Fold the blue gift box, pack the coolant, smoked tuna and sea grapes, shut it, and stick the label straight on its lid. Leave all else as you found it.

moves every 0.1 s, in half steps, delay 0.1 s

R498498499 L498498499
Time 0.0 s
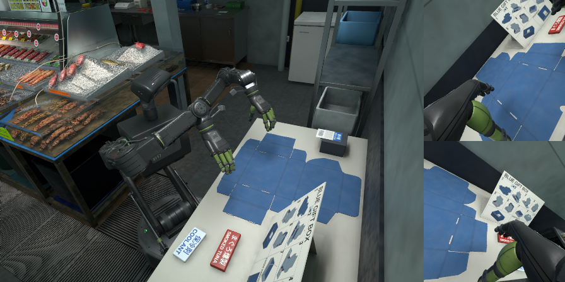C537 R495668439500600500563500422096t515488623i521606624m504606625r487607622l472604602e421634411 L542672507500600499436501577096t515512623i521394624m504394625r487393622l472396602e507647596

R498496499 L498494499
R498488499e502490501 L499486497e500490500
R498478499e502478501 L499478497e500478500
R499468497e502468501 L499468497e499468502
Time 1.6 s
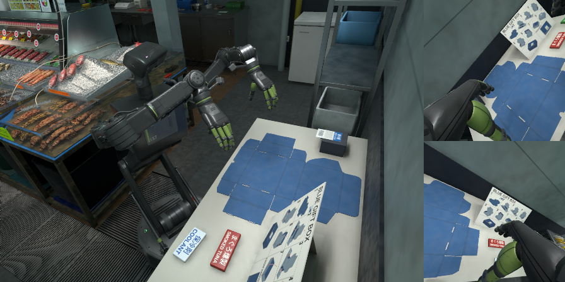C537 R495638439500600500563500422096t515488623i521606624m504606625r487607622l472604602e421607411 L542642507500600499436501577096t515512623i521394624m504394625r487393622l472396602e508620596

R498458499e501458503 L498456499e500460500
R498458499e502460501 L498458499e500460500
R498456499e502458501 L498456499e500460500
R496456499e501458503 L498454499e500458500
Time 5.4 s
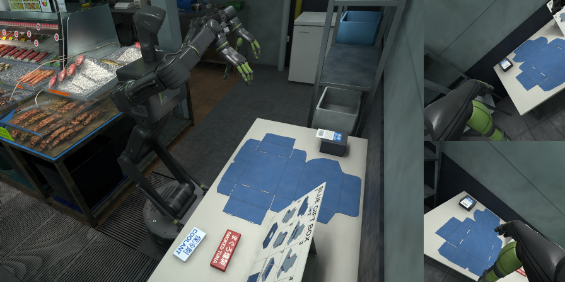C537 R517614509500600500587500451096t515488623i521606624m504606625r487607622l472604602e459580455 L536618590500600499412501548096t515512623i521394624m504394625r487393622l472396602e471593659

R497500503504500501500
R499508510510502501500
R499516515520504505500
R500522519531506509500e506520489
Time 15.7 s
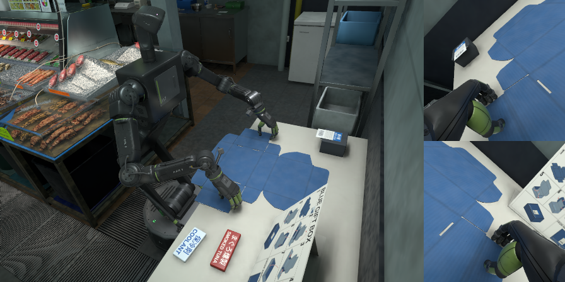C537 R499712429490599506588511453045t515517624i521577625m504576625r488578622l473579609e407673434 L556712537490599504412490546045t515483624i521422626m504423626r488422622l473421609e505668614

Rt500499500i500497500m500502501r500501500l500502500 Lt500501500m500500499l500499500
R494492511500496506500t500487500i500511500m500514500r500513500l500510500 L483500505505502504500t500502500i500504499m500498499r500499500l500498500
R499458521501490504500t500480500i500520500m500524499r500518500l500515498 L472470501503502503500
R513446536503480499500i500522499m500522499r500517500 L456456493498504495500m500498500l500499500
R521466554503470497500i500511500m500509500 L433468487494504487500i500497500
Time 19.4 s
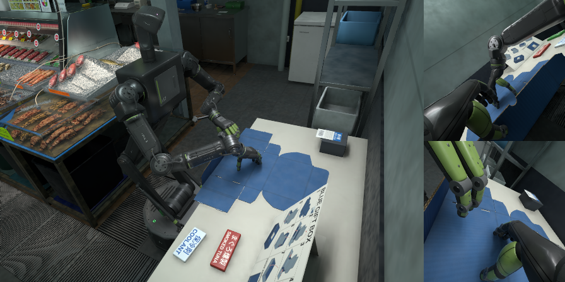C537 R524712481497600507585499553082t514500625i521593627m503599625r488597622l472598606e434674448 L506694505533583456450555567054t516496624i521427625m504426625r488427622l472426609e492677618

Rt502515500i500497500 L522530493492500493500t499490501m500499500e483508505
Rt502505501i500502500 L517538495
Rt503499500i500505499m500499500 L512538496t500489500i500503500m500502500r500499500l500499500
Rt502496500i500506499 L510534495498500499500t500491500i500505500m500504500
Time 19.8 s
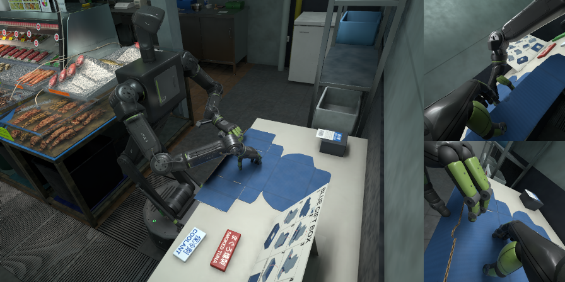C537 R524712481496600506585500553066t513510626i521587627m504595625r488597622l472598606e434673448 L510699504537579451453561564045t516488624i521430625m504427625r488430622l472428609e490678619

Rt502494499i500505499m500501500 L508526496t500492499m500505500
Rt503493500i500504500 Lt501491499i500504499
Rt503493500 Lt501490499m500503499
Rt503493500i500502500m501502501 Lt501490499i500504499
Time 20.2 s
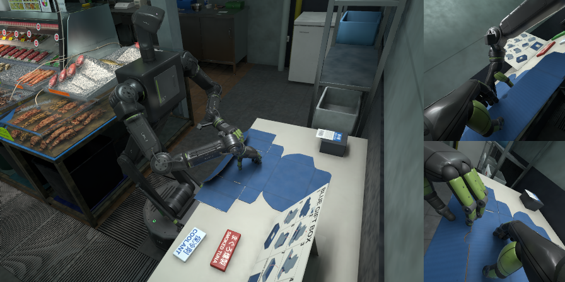C537 R524712482496600506585500553072t512506625i521593626m503594625r488597622l472598606e434673448 L511702504536579451453561563032t515479623i521433625m504432625r488429622l472427609e488679619

Lt501494499i500507499m500505499r500511500l500511500
Lt501498500i500505500m500504500
Rt502495499 Lm500505500
L506514494501498503500r500502499
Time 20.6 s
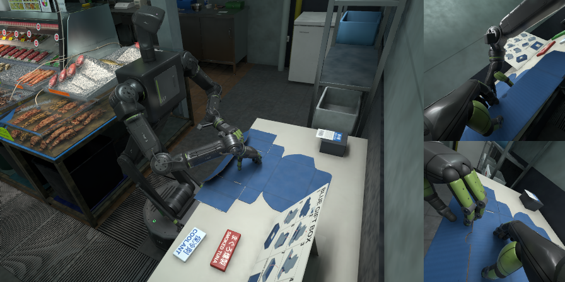C537 R524712482497600506585499553077t513503625i521595626m503595625r488597622l472598606e434673448 L511703504537579451453561563026t515477623i521439624m504432625r487436622l472435609e488679619

L509518493504498508500t501496500i500502500m500505500r500502499l500502500
R494518498i500501500 L511520493507500511500t501498500i500501500
L511524493508500513500t501500501i500500501m500504500r500501500
L511526493508500513500i500498501
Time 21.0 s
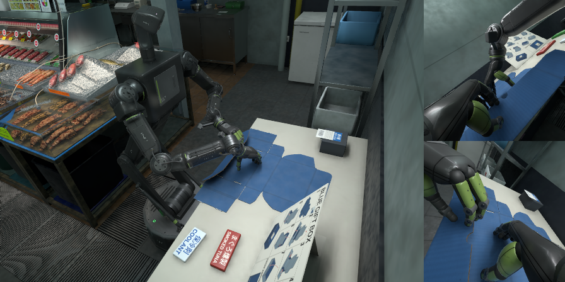C537 R524712482497600507585499553080t514500625i521595626m503595625r488597622l472598606e434674448 L512703503533582453450558565026t515478623i521440624m504433626r487438622l472439609e490678618

R494520498 L508528494508500513500t501501501
L508530494507498511500m501503499
Lt501502500
R495522496 L505530498505500504500i500497501
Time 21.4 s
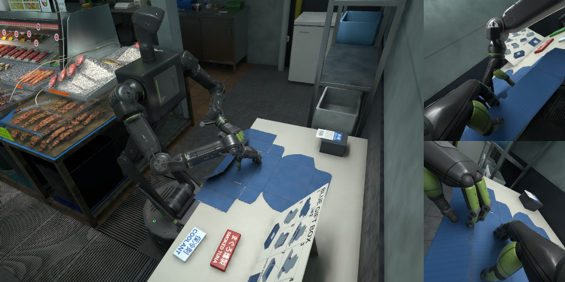C537 R524712482498600507585499553080t514500625i521596626m503595625r488597622l472598606e434674448 L512703503527586456446552567026t514478624i521441624m504434625r487438622l472439609e494676617

Lm500502500
hold
Lt501502501i500496501
L505528498
L509508499504500499500
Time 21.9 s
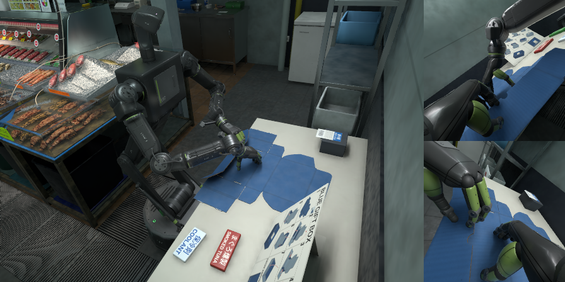C537 R524712482498600507585499553081t514500625i521596626m503595625r488597622l472598606e434674448 L513703503527586456447551567026t514478624i521441624m504434625r487438622l472439609e494676617

L516476502506504494500
L511458506511500498500t500497500i500499501m500503500
L492464512518494509500t500491498i500502500m500505499r500501500l500503500e534482482
L473482518526490518500t500489498i500505499
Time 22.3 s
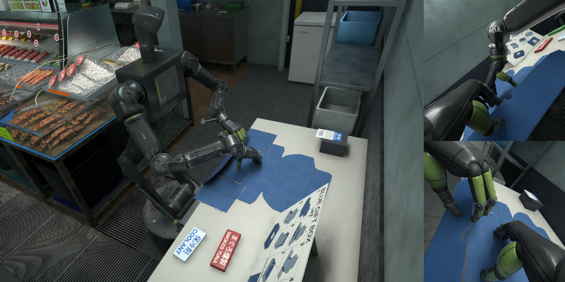C537 R524712482497600507585499553081t515499624i521596626m504594625r488597622l472598606e434674448 L514699504528587460448549570029t516481625i521438625m504436625r487438622l472439609e497674617

L464498525529488521500t500490498i500505499m500504499r500501500
L466510524528486523500t500495500r500501500l501502500
L474520520526486522500i500502500m500502500l501502500
L485530512526488522500t500498500i500502500m500502500r500501500l500502500
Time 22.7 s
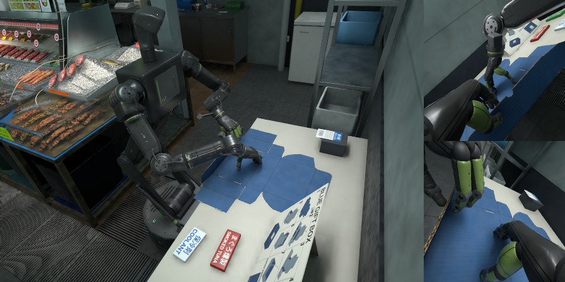C537 R524712482497600507585499553081t515499624i521596626m504594625r488597622l472598606e434674448 L508698509518596479436528572013t516470623i521444624m504441624r487439622l472442609e501674611

L497538501526490524500t500496499i500503500m500503500r500501500l500503500
L501536496519492519500t500494499i500504500m500504500r500501500l500503500
L501528496509496510500t500494499i500504500r500502499
R490520499501500504500 Lt500493499i500504499m500504500l500502500
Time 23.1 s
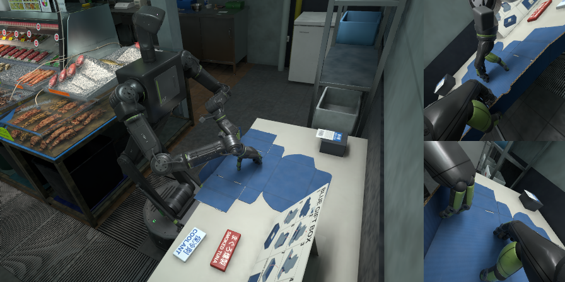C537 R524712482497600507585499553081t515499624i521596626m504594625r488597622l472598606e434674448 L505706511503600497428504570007t516467623i521447624m504444624r487441622l472446609e502676603

L500502500t500492498i500505498m500504499l500503500
R500500500500500500500 Lt500491497i499506498m500504499
Lt500491497m500503499l500503500
Li499507498
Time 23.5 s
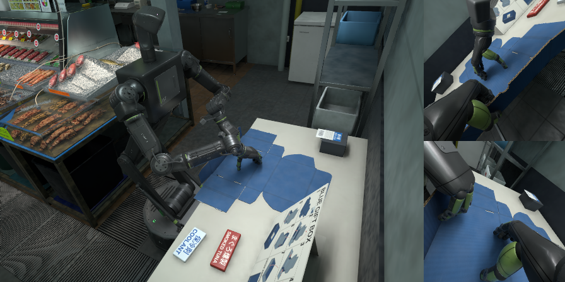C537 R524712482497600507585499553081t515499624i521596626m504594625r488597622l472598606e434674448 L506707511502600498428503569001t516465623i521449624m504448624r487442621l472449609e501676603

Lm500502500
Lt500491497l500501500
Lt500491498i500508498
R494506500 L497502501t500497500i500505499m500499501r500499501
R488518498501500504500 L497506501501500503500
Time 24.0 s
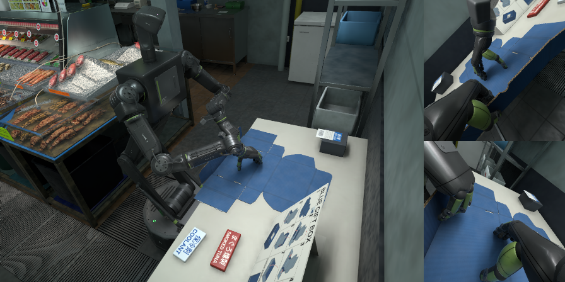C537 R525712482498600507585498553082t515499624i521596626m504595625r488597622l472598606e434674448 L506707511502600498428503569000t516464623i521449625m504451623r487442621l472451609e501676603

R488522498500500506500 L497516501503500503500t500494499m500500501
R489522496t501499500 L500526500503500503500t500491497i499505498m500501500r500501500
L500524500t500489496i499506497r500502499
Lt500488496i499507497m500501499
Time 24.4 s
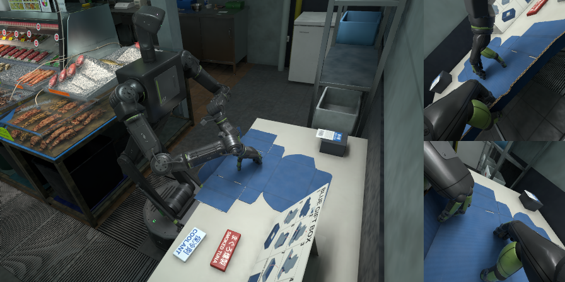C537 R524712482497600507585499553082t514500624i521596626m503596625r488597622l472598606e434674448 L506709511501600499428501569001t516466624i521450625m504450625r487441622l472451609e501676603

Lt500487496i500508497m500501499r500502499
Lt500487496i500509497m500502499
L497510501504500501500m500501499
Li499509496
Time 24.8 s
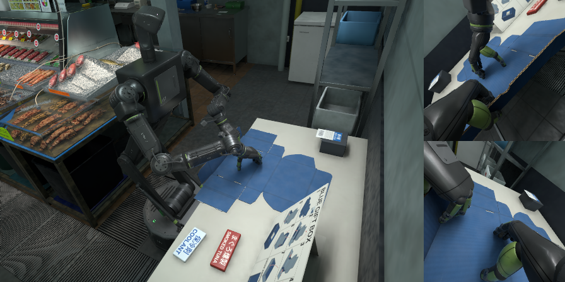C537 R524712481497600507585499553082t514500625i521596626m503597625r488597622l472598606e434674448 L506710511501600499428501569000t516465623i521450625m504452624r487444621l472451609e501677603

L497510501
R490516499 L497508501
R490508499 L497506501
R487506500501498504500 L493506502
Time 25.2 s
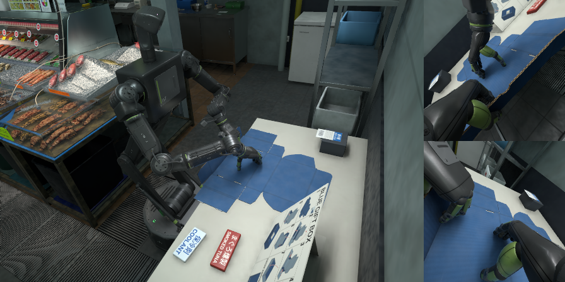C537 R524712481497600507585499553082t514500625i521596626m503597625r488597622l472598606e434674448 L506710511500600500428501569000t516464623i521450625m504451623r487444621l472451609e501677603

R486506504501496504500 L487506502500498500500
R485506507501494504500 L482506504500494500500
R482506509499494504500t500498500 L477506505502494501500
R483506507499494504500 L477506505502496501500
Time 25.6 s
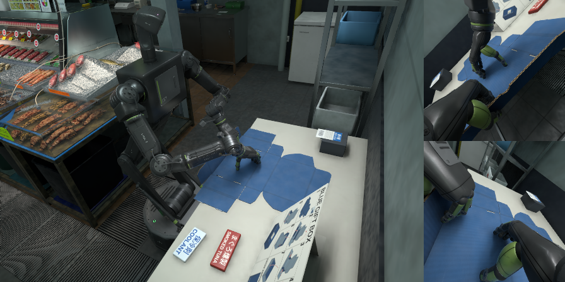C537 R522712482497600507583499555084t515498624i521596626m503598625r488597622l472598606e433674447 L504710511501600499425501567000t516464623i521449625m504451623r487444621l472451609e500678603

R485506507501494504500t500499500 L479506505502496501500i499510496m500500501
R487510506m501498501 L483506505501496503500
R490518503499498504500 L489508502
R493522502499498504500 L493510502
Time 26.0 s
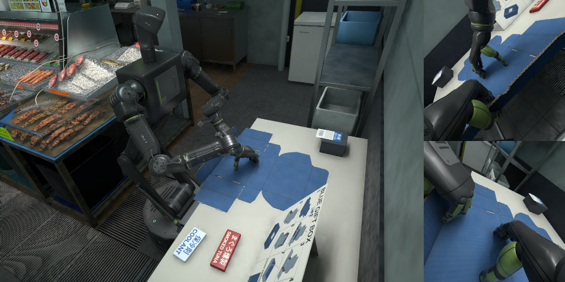C537 R521712483497600508582498558085t515496624i521596626m503597625r488597622l472598606e432674447 L501710512500600499423501564000t516463623i521448626m504450624r487444621l472451609e498679602

Rm502498501
Rm502499501
hold
Rt499503500i500501499m501497501l500499500
R492514499t499514500i500490499m500487501r500489500l500490503
R494504498499500502500l500491503
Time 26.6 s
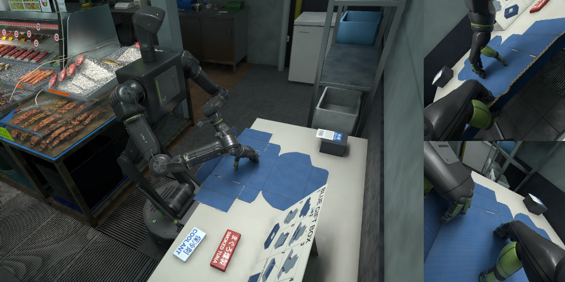C537 R521712484497600507581498558086t515495624i521596626m504596624r488597622l473596606e432674447 L501710512501600499423501564000t516463623i521448626m504450625r487444621l472451609e498679602

R497478497500500500500t500514501i500488500r500489500l500490502
R498442495t500506500m500495500 L493508502
R500426470504500495500i500498500r500496500 L493506502
R500442434507500486500t500507500i500496500m500499500 Lt500489496i499512495m501502499
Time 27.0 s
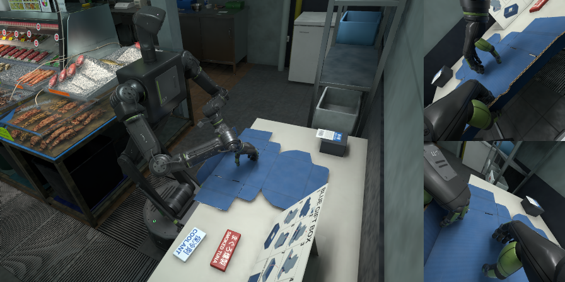C537 R521705483498600508581497558060t515509624i521583625m504585625r488585622l473585609e433673446 L501710512500600499423501564000t516464623i521448626m504450625r487444621l472451609e498680602

R499458406509500480500t501500500i500499500m500499500 L495502502
R500468398512500479500t501507500i500496500m500497500 L496502501
R500470396512500477500t500499500i500501500 L497504501
R502470397512500477500 L497506501
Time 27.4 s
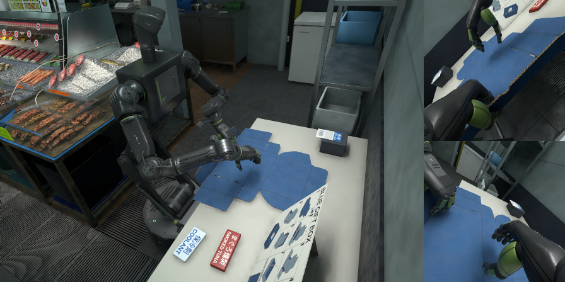C537 R522696463512598515580481557054t516513624i521581625m504584625r488583622l473585609e427670438 L501710512500600499423500564000t516464623i520449625m505451624r487444621l472451609e498679602

R502472399512498477500 L497508501
R500476398511498476500 L497510501t500488496m499500500
R493486406513496475500 L497512503
R481502421518492474500 L497512503
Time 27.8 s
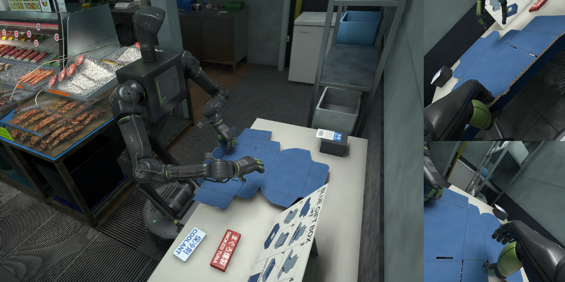C537 R522690440530592524574462556056t515512624i521582625m504583625r488583622l473585609e422668434 L501711512500600499423500564000t516464623i520450625m504451624r487444621l472451609e497680602

R473518438520488473500 L497510503
R470526447522486474500 L497510503
R478520467516490480500 L497510503
R491508488
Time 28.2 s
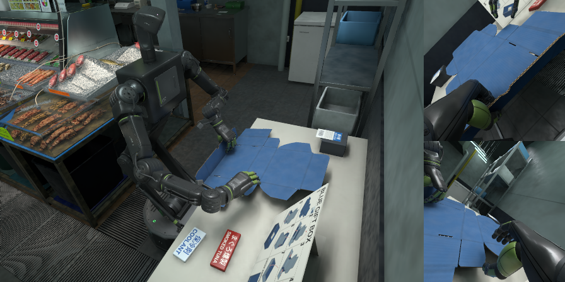C537 R517694427544580541559440554056t515512624i521582625m504583625r488583622l473585609e423668434 L501712512500600499423501564000t515464623i520450625m504451624r487444621l472451609e497680602

hold
hold
hold
hold
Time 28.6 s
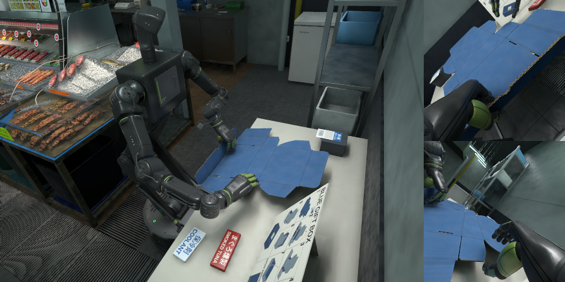C537 R517695427545579542558438554056t515512624i521582625m504583625r488583622l473585609e424667434 L501713512500600499423500564000t515464623i520450625m504451624r487444621l472451609e497680602

hold
R499498504
hold
hold
R499502502
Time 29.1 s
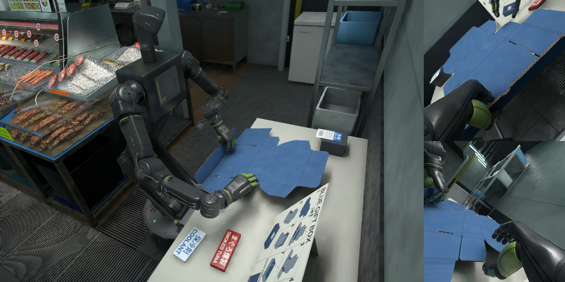C537 R516695427545579542558439554056t515512624i521582625m504583625r488583622l473585609e424668434 L501713512500600499423500564000t515464623i520450625m504451624r487444621l472451609e497680602

R497522503 L497502501
R494544506500502500500 L497500501
R492552510
R495546515500502500500
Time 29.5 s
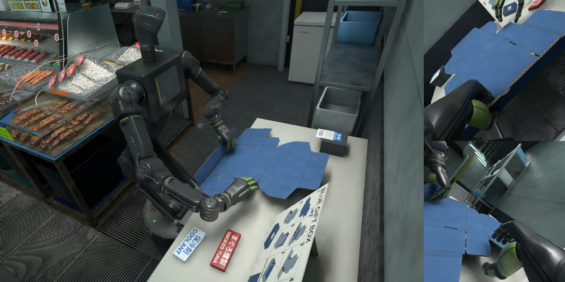C537 R516701427545579541558439553056t515512624i521582625m504583625r488583622l473585609e424669436 L501712512500600500423500564000t515464623i520450625m504451624r487444621l472451609e497680602

R507526524
R515508531
R517498536
R515498535 L499502502
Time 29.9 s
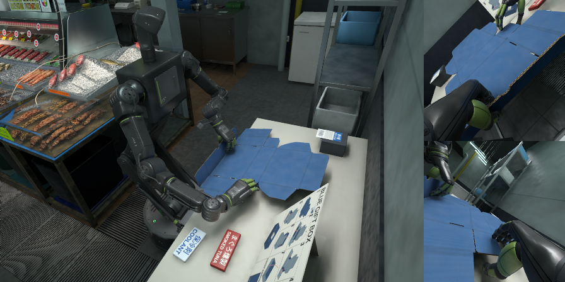C537 R518707433546579541559439553056t515512624i521582625m504583625r488583622l473585609e424672439 L501712512500600500423500564000t515464623i520450625m504451624r487444621l472451609e497680602

R510498520 L499498502
R504498508 L497492501t500490497i500508497
L497492501t500497499i500503499
L497494501t500501500i500499500m500499500r500499500l500499500
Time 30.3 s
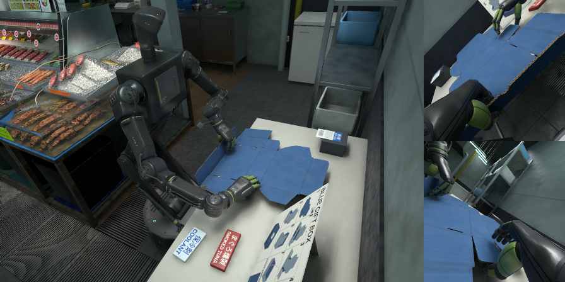C537 R520707436545579541559439553056t515511624i521582625m504583625r488583622l473585609e425673441 L501711512500600500423500564000t515465623i520450625m504451624r487444621l472451609e497680602

Lt500503500i500497500m500496500r500496500l500496500
L499494502t500505500i500494500m500494500r500494500l500495500
L499480502500506500500t500517500i500480500m500478501r500483501l499478501
L500462500500512500500t500528501i500471500m500474501r500478501l499471501
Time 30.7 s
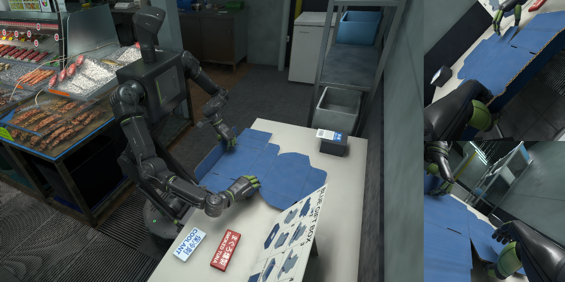C537 R520707436546579541559439553056t515511624i521582625m504583625r488583622l473585609e425673441 L500710512499600500424500565008t515469624i520445625m504446624r487439621l472447609e497680602

L500446500500518500500t500521500i500477500l500472500e532476494
L498438499500522500500t500510500i501484500m500484500r500487500e536470494
L500428494500528500500l502491499
L505428485500534500500
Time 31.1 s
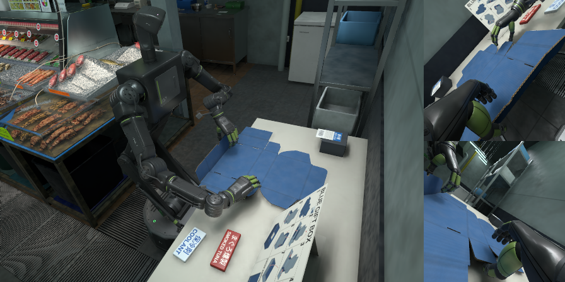C537 R520707436546579541559439553056t515511624i521582625m504583625r488583622l473585609e425673441 L501698512500600500434500575058t515491624i520418625m503419625r487417622l471416610e503675601

L516452465500536500500
L530482445500536500500
L537502432499536502500
Rt500501500 L537514432497536501500
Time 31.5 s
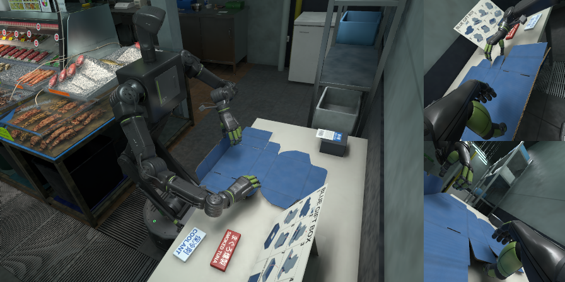C537 R520707436546579541559439553057t515511624i521582625m504583625r488583622l473585609e425673441 L505690502500600501457499590060t515491624i521416626m503416625r487415622l473413610e511669595

L529544447498528499500
L519572464498518499500
L508582484
Rt501501500 L501576498498502499500
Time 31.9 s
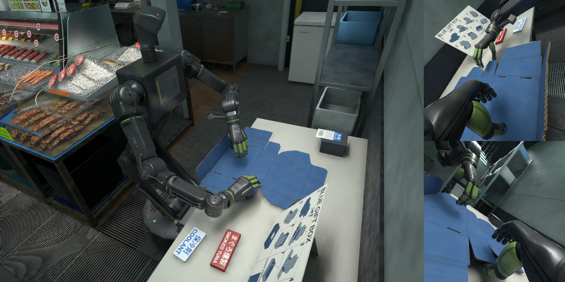C537 R520707436546579541559439553056t515511624i521582625m504583625r488583622l473585609e425673441 L511701491500600500474500597060t515491624i521416626m503416625r487415622l473413610e512668589

L499556504
L499536504
L499526502500500500500
Rt500501500 L499526504m501499500
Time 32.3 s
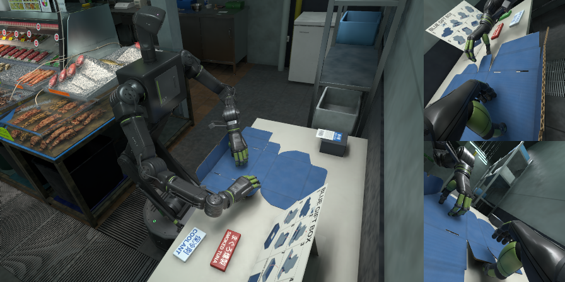C537 R520707436546579541559439553056t515511624i521582625m504583625r488583622l473585609e425673441 L511712491500600499474501597059t515491624i521417625m503417625r487415622l473413610e508672591

L498526506
hold
Li501497500
L497526508t500498501m500498501
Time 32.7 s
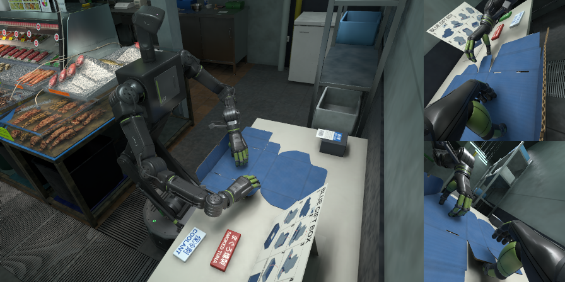C537 R519707436546579541559439553056t515511624i521582625m504583625r488583622l473585609e425673441 L511712491500600498475502597060t515492624i521418625m504417625r487415622l473413610e508672591

Li501496500
Li501495501m500497501
hold
R502498501 Lt500497500
Li501494500
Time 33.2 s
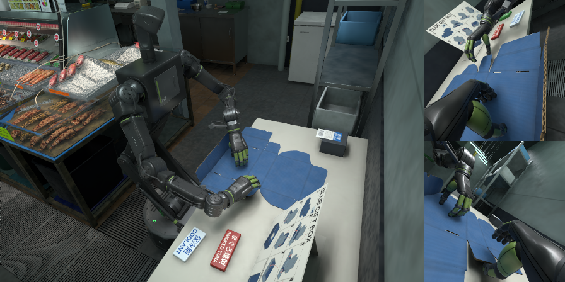C537 R519707436546579541559439553056t515511624i521582625m504583625r488583622l473585609e425673441 L511712491500600499475501597060t515492625i521418625m504416625r487415622l473413610e508672590

hold
Rt500502500 Lm499497501
Lt499497500i500494500
R502498505
R505496515 Li500494500
R507488522499498502500t499502499
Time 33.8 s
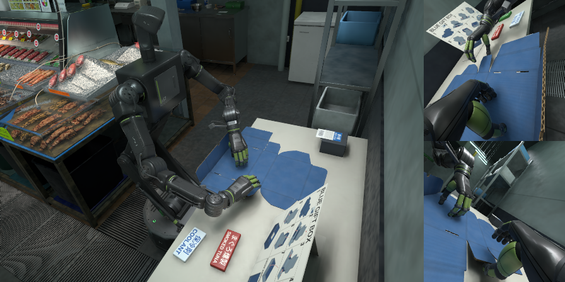C537 R520706436546579541559439553056t515511624i521582625m504583625r488583622l473585609e425673441 L511712491500600498475502597060t515491624i521416625m504416625r487415622l473413610e508672591

R508476520496494505500 Lt500496501
R510464520494490506500
R515454529491488507500 Li501498500
R521452541490486509500t501501501e521478488 Lt501494500i500502500m500500501
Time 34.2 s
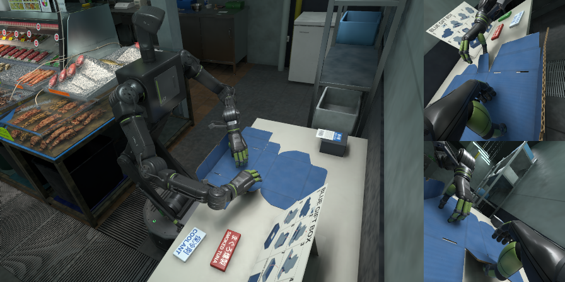C537 R521702441542581541558442557056t514512624i521582625m504583625r488583622l473585609e426672440 L511712491500600499475501597063t515492625i521411625m504416625r487415622l473413610e508672590

R526458552490486509500e528476493 Lt501488499i500506500m500502500
R531472557488486509500 Lt501482498i500510500m500504500
R533484563488486509500 Lt501480498
R531498562491486507500 Li500510500
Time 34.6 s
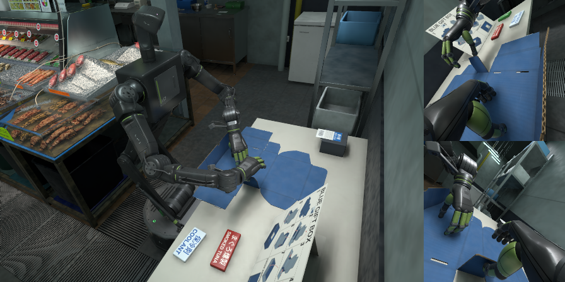C537 R527694451532587538555450567057t515511625i521582625m504583625r488583622l473585609e432668439 L511712490500600499475501597062t515491624i521412625m504417625r487415622l473413610e508672590

R531510562492486506500 Lt501488499i500508500m500502500
R529524557492488504500t501500500i500495500m500495500r500495500l500494500 Lt501495500m501500500
R522536546494490504500t500499500 Lt501500500i500505500m500499500
R516540533497494503500i500495500m500495500r500495500l500494500 Lt500502501i500504500
